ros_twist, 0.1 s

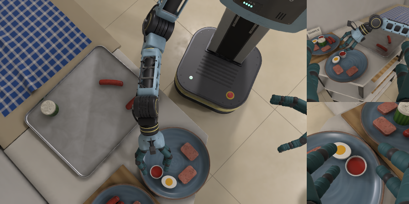R 685 -96 102, 68 46 -58, 56 -83 0, 53, tips 19 -35 131, 19 34 131, -19 35 131, -19 -35 131. L 445 154 338, 47 -85 -25, -88 -47 -5, 112, tips 19 66 131, 19 -66 131, -19 -66 131, -19 66 131. Base. Camera 697 -100 1104, -20 -9 -97, -43 90 0

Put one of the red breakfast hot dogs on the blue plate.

right_twist: {linear: {x: 0.000, y: 0.000, z: 0.000}, angular: {x: 0.00, y: 0.00, z: 0.00}}
right_gripper: {position: 0.054}
right_thumb: {thumb_x: 0.000, thumb_y: 0.000, thumb_z: 0.000}
right_index: {index_x: 0.000, index_y: 0.000, index_z: 0.000}
right_middle: {middle_x: 0.000, middle_y: 0.000, middle_z: 0.000}
right_ring: {ring_x: 0.000, ring_y: 0.000, ring_z: 0.000}
left_twist: {linear: {x: 0.000, y: 0.000, z: 0.000}, angular: {x: 0.00, y: 0.00, z: 0.00}}
left_gripper: {position: 0.112}
left_thumb: {thumb_x: 0.000, thumb_y: 0.000, thumb_z: 0.000}
left_index: {index_x: 0.000, index_y: 0.000, index_z: 0.000}
left_middle: {middle_x: 0.000, middle_y: 0.000, middle_z: 0.000}
left_ring: {ring_x: 0.000, ring_y: 0.000, ring_z: 0.000}
cmd_vel: {linear: {x: 0.000, y: 0.000}, angular: {z: 0.00}}
